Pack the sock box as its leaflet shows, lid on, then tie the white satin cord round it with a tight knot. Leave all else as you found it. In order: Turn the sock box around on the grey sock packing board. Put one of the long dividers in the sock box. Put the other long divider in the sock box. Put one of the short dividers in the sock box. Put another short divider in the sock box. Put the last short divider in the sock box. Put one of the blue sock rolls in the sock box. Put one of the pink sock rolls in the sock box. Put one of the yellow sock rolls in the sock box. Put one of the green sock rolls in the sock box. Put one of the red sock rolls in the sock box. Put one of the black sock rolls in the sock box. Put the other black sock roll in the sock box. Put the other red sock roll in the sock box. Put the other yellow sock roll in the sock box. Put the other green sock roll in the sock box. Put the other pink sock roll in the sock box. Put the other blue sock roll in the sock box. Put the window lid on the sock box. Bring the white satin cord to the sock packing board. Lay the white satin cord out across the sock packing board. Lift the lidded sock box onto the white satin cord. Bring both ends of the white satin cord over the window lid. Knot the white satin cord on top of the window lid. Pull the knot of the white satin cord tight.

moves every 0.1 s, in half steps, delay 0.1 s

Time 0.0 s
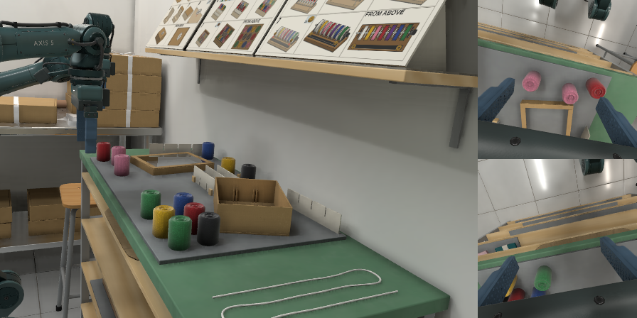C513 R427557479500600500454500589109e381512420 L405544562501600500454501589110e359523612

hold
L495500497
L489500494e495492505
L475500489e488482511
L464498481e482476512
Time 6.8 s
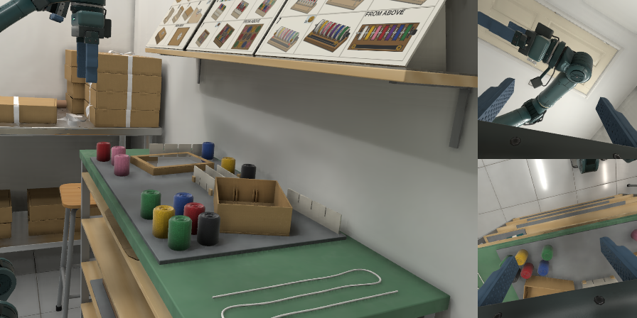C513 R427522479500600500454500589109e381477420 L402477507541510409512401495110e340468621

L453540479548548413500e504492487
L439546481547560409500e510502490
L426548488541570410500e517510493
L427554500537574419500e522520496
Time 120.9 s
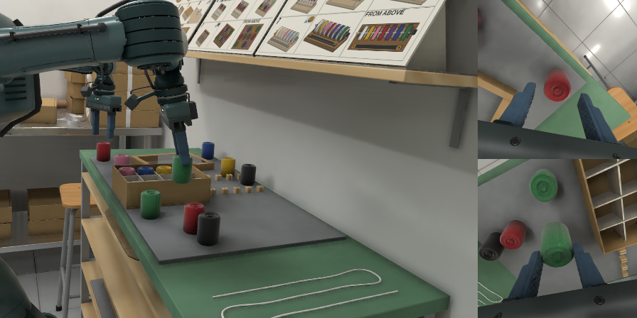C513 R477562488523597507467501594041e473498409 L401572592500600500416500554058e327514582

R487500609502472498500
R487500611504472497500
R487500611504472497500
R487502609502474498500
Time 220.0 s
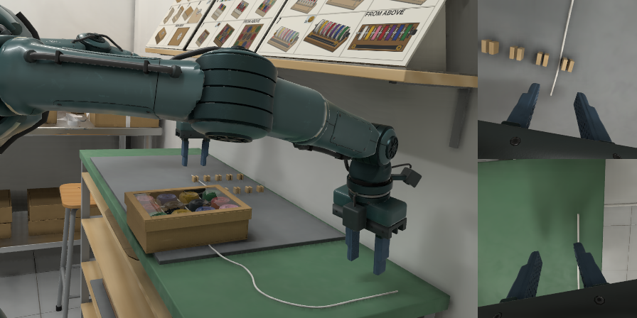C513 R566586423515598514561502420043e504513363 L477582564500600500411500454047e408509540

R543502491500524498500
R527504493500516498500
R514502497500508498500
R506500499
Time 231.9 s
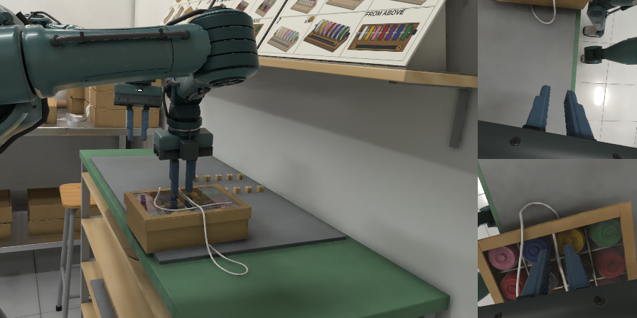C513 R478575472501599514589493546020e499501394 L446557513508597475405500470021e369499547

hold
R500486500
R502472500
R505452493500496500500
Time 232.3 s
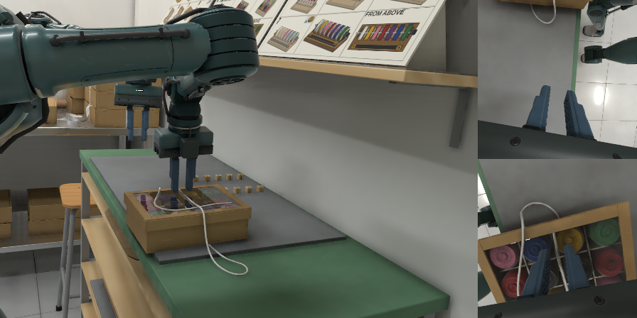C513 R479573472501599514589493546020e499499393 L446557513508597476405500470021e370499547

R507442482500492500500 L500500498
R516454466502480498500 L504502491
R525478450501470496500 L508504480
R531492443501464496500 L518506460500498500500
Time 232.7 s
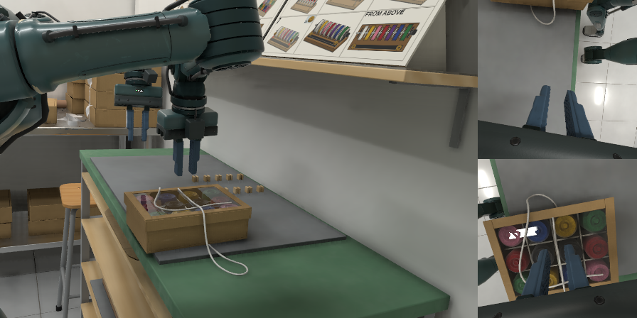C513 R481564467500599514583492555020e500496388 L447557512508597475405500470021e370499547

R533496438500464498500 L525510440500498500503e548478495
R532496437500464498500 L532514424500498500500e566474491
R530496437501464496500 L537514417
R531496439501462496500 L538516413500498500500
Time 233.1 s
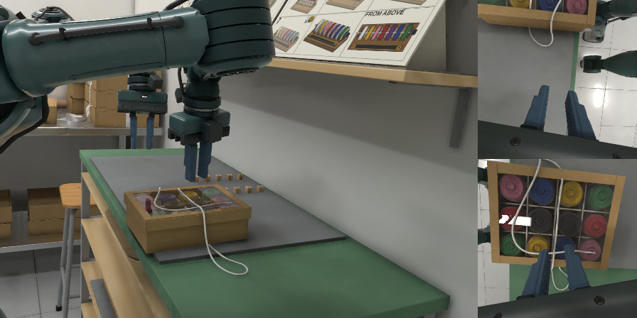C513 R488562454499599515566490575020e502497373 L452559498508597476405500468024e380495546

R533496438499462496500 L538516413
R533496438500464498500e495504434 L538516413
R533496438502464498500e491502434 L536516415500498498500
R533496438501464496500 L533514422
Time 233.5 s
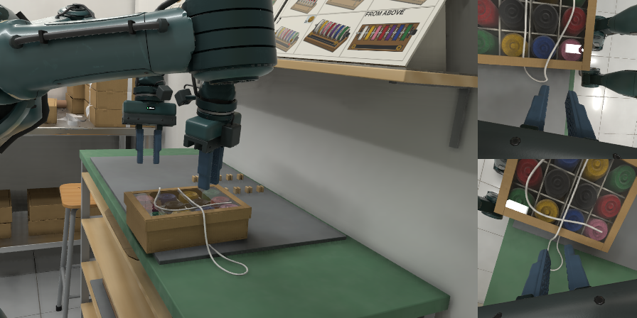C513 R496561439497599515539488591020e502498355 L461563477508597476406500467024e403491539

R530496437499464496500 L527512431500498500500
R530496437499462496500 L521510453e546492473
R533496438501462496500 L513506473
R533494438501464496500 L506502487
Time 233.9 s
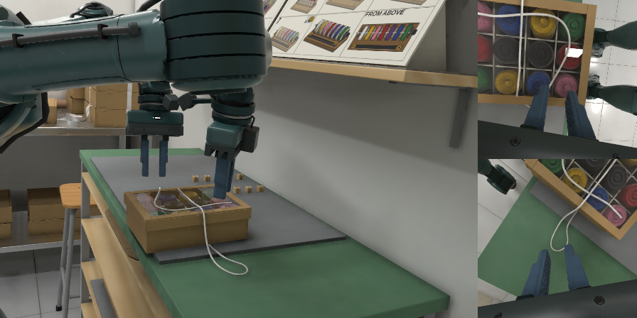C513 R503561425495599514512486598020e498501342 L466566466508597477406499466024e414490533

R531496439499464496500
R533496438501464496500
R533496438501464496500
R529496441499464496500
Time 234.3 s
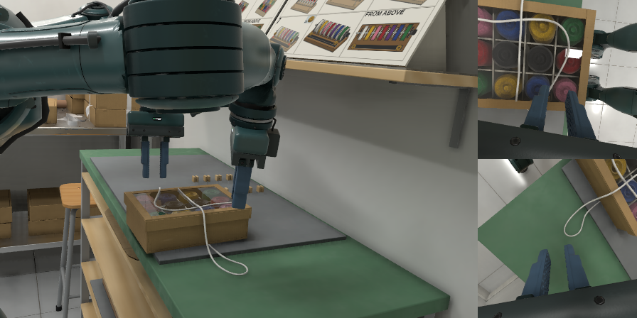C513 R509560413494599514489486598020e495503333 L466566466508597476406500466024e414490532

R526496448499468496500e482502469
R521498461500478498500e485498476
R513498475500486498500
R506500489
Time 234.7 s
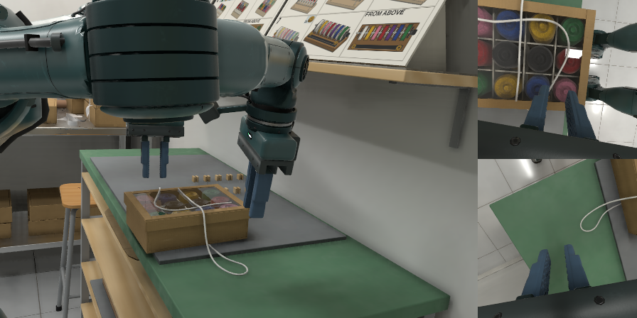C513 R514559403493599512469486594020e491504326 L466566465508597476406500466024e414490532

hold
R500500500500500500500
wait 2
L502502500500504500500
L504506501500510498500
L506512501498518498500
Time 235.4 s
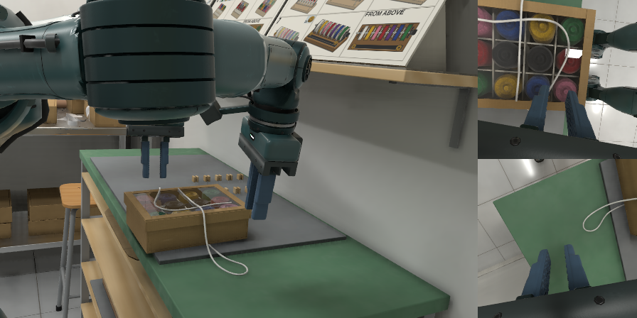C513 R515559402494599512467486594020e490504325 L466566466508597476405500468024e415491532

L506518499498526500497
L506520499500530500500
L508520498500530500500
L506518501500522500500
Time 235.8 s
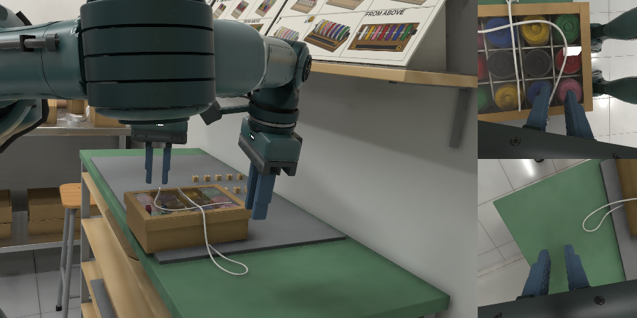C513 R515559403494599512467486594020e490504325 L468569466504597474401500484021e416494532

L502518502498514500500
L502516500
L500516500500502498500
L500510500
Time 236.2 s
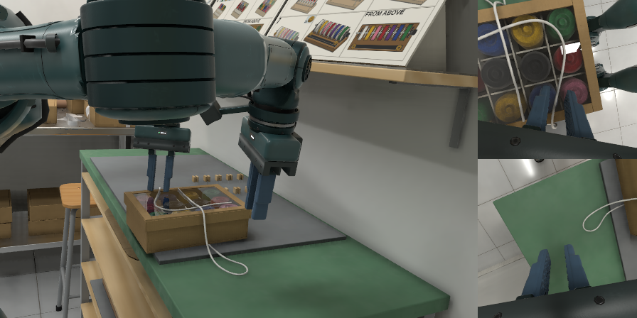C513 R515559403494599512467486594020e490504325 L469573466501596473400500496021e418498532

hold
hold
L500502500500500502497
hold
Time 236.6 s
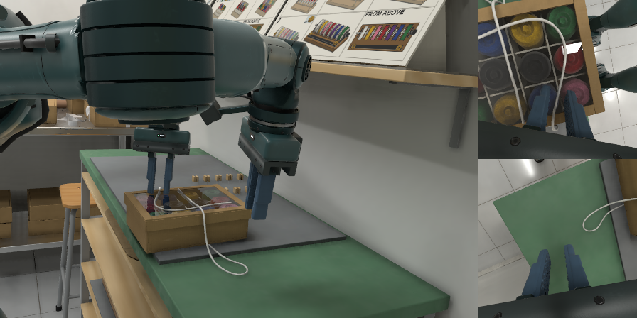C513 R515559403494599512467486594020e490504325 L469574466502596474400501496020e418498532

L498502500500500500497
L498502500500500500500
L498502500500500500497
hold
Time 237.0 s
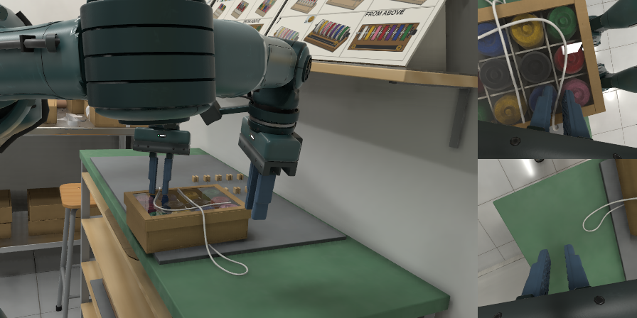C513 R515559403494599512467486594020e490504325 L469574466502596474400501496012e418498532

L498502500500500502497
hold
L500502498500500500497
L500502498500500500500
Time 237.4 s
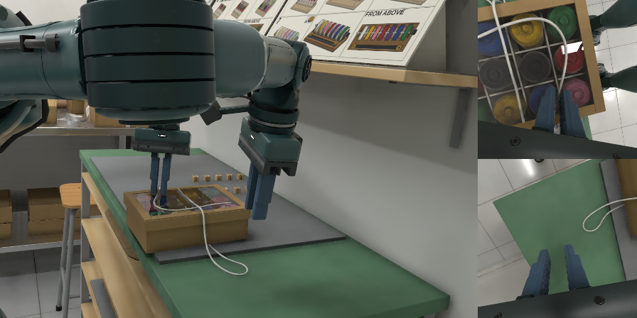C513 R515559402494599512467486594020e490504325 L469574466501596474400500496004e419498532

hold
hold
hold
Re500508502 L500492500500500498500
L502480502501502496500
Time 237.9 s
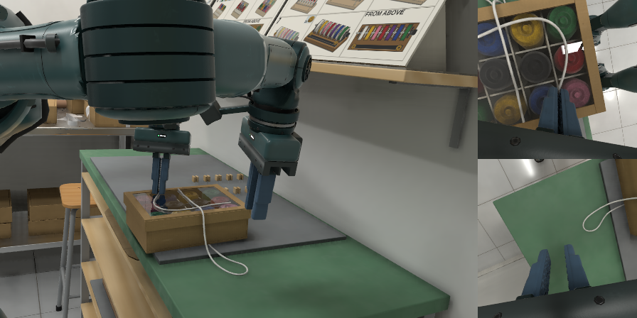C513 R515559403494599512467486594020e490504325 L469574466501597474400500496003e419498532

L509460504502504491500
L516448507502506489500
L531456514500512492500
L545470522501518494500
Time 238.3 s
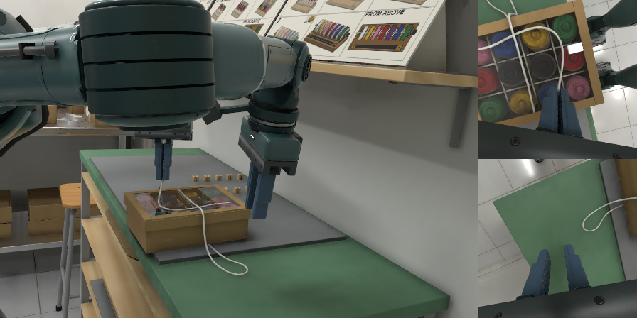C513 R515559403494599512467486594020e490505325 L472564467507597475400507502003e416495532

L554486524500520498500
R500500500 L556496526500520500500
L558502527500520500500
L556504526500520500500
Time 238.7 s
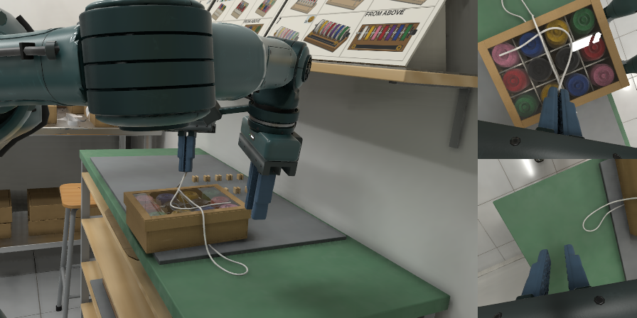C513 R515559403494599512467486594020e490505325 L482562472504596474401508515003e419497531

L543514520500514500500
L529524515500508498500
L516534511e511514494
L509538504
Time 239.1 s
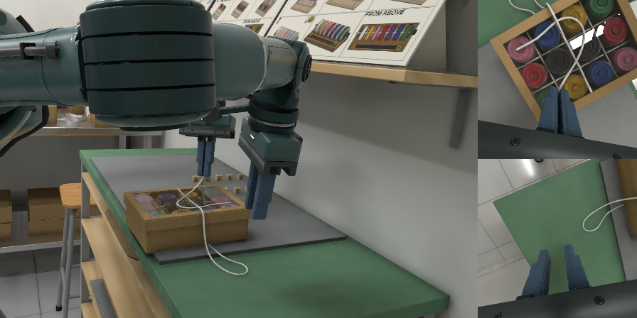C513 R515559403494599512467486594020e490505325 L491567476502596473403508524003e425503527

L506534501502500500500
L502526502502500500514
L500514502500500500500
hold
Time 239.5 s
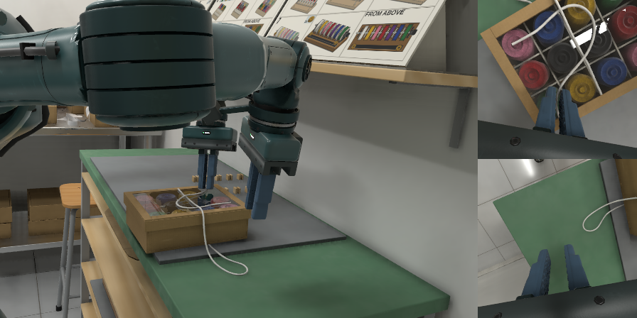C513 R515559403494599512467486594020e490505325 L492573477502597474403508525016e426505526

L500500500
hold
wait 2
R498502511500500498500 L500488500
R495504525499500496500 L500474500
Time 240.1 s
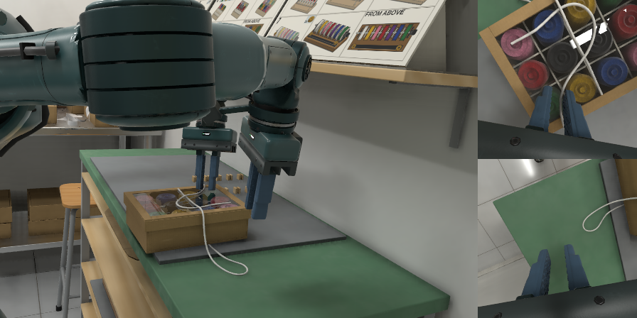C513 R515559403494599512467487594020e490505326 L492572476502597474403508525017e426505527

R488508551499500494500 L496460499498496500500
R483510571498500490503 L487456498496490501503
R481514587498500488500 L485468497492480502500
R478516596498500488500 L485484495490470502500
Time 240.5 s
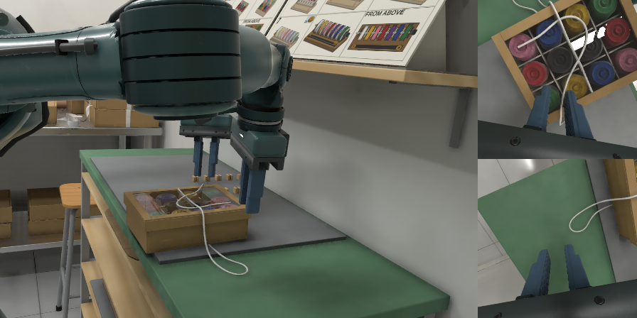C513 R512561415500599511467490594023e494504333 L490564476503596472402509519020e424502528

R477516600497500486500e532482598 L482498493488466502500
R477514600497500486500 L478502494488466502500
R477514600497500486500 L476502494488466502500e469494520
R479516598497500486500 L478502494488466502503
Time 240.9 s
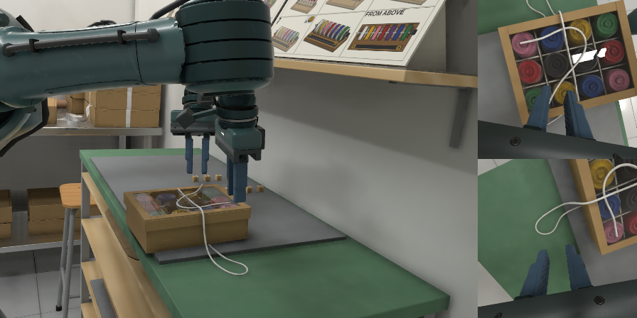C513 R506565439510599508466496594023e502501359 L485564475510593465401507491020e417501533

R481514589497500486500 L478504492487466505500
R483512579500500488500 L478504494487466505500
R487510558500500492500 L478504494488466502500
R491506536 L478504494490468502500
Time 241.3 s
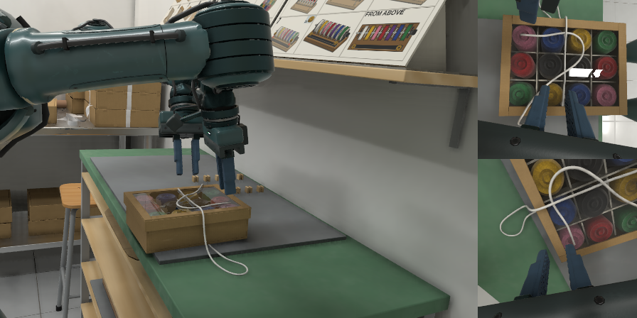C513 R502567456519598507465500594023e502501377 L481565474518590460406503465023e410501537

R497502515500500498500 L483502495492474502500
R499500504 L489500498494484501500
L496502499496492501500
hold
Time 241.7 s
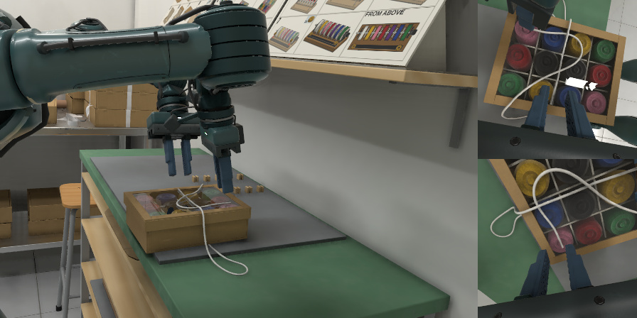C513 R502568458520598507466500594023e502501380 L478565473523588458412500452023e407500539

hold
hold
R500504500500498500500 L500506498500504500500
R500510502500492500500 L502516498500506500500
R499518504500486500500 L504522497502506502500
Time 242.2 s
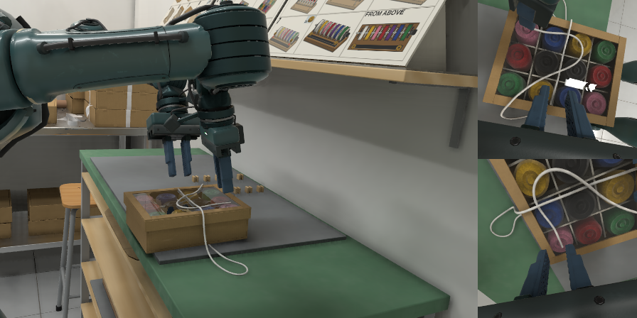C513 R502568458520598507465500594023e502501380 L478565473522588458412500453023e407501539

R499524504502482500500 L505522497502506502500
R498526502502486500500 L503522495500506500500
R498522502500492500500 L501522496500504500500
R498518502 L502520498
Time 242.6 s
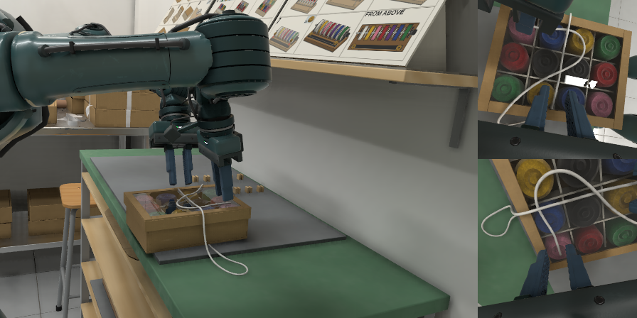C513 R502572459519598510455500589023e503503379 L479570472520588458410500457023e409503538

R500516500 L500516500500502500500
L500508500
hold
hold
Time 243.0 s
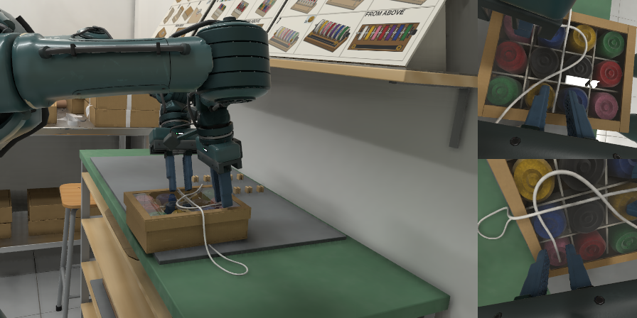C513 R501575459519598510454500589023e503505380 L479573472519588457409500459023e410505538

R500502500500500500497 L500506500500500500497
hold
R500502500500500500497 L498504500500500502497
Le504494497
